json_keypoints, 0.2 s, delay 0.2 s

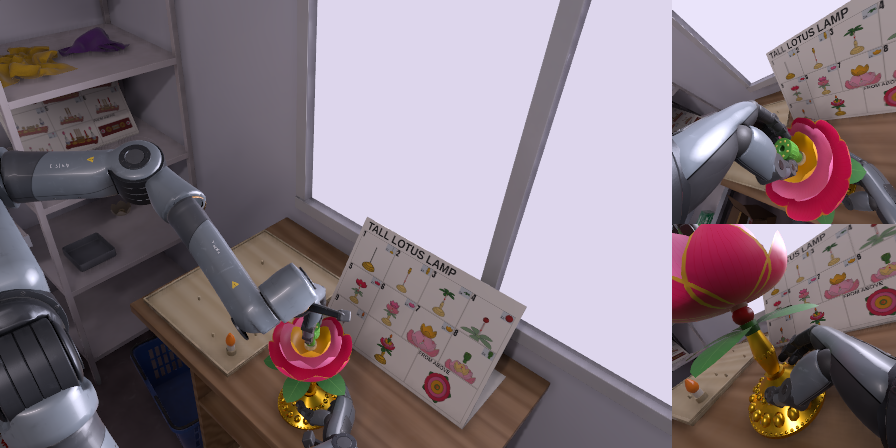R 514 -220 43, -3 91 -41, 98 12 19, 48, tips 22 17 124, 26 77 124, 6 86 125, -13 41 61. L 515 -203 241, 0 -1 -100, -75 -66 0, 29, tips 17 -24 123, 26 -70 125, 6 -70 125, -13 -40 67. Base. Camera 66 -761 1034, 53 60 -60, 77 -64 5
{"right": {"points": [517.5, -329.1, 92.1, 480.4, -223.9, 36.2, 547.0, -215.8, 49.0], "thumb": [22.0, 16.6, 123.8], "index": [26.3, 77.4, 124.5], "middle": [5.6, 85.5, 125.2], "ring": [-13.3, 41.2, 61.1]}, "left": {"points": [515.2, -202.3, 361.2, 497.0, -219.3, 241.2, 533.9, -186.6, 241.2], "thumb": [16.6, -23.9, 123.3], "index": [25.6, -69.8, 124.6], "middle": [5.6, -69.6, 124.5], "ring": [-13.1, -40.3, 66.7]}, "base": [0.0, 0.0, 0.000]}

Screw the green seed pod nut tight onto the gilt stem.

{"right": {"points": [517.3, -328.7, 82.9, 486.6, -223.3, 27.7, 538.5, -216.9, 36.5], "thumb": [16.8, 20.8, 123.3], "index": [26.5, 77.2, 124.5], "middle": [5.6, 77.3, 124.5], "ring": [-13.2, 41.3, 61.0]}, "left": {"points": [516.7, -204.6, 359.0, 499.9, -208.5, 239.1, 532.4, -199.3, 239.0], "thumb": [16.8, -28.9, 122.5], "index": [24.8, -64.6, 123.6], "middle": [5.6, -66.4, 123.9], "ring": [-13.1, -40.3, 65.7]}}
